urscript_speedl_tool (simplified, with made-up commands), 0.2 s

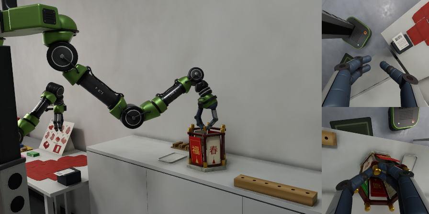R 197 292 1380, -9 99 4, -87 -10 48, 8, tips 0 -12 145, 12 14 147, -12 12 146. L -603 349 1738, -2 100 -9, -6 9 99, 19, tips 0 19 145, 12 -18 147, -12 -18 146. Base. Camera 509, 0 14 99, 100 3 0

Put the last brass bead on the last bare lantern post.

right: speedl(in_tool([-0.002, -0.001, 0.034, 0.00, 0.00, 0.00]), a=5)
right: rq_move(255)
right: set_thumb([0.000, 0.000, 0.000])
right: set_index([0.000, 0.000, 0.000])
right: set_middle([0.000, 0.000, 0.000])
left: speedl(in_tool([0.000, 0.000, 0.000, 0.00, 0.00, 0.00]), a=5)
left: rq_move(216)
left: set_thumb([0.000, 0.000, 0.000])
left: set_index([0.000, 0.000, 0.000])
left: set_middle([0.000, 0.000, 0.000])
set_base([0.000, 0.000, 0.00])
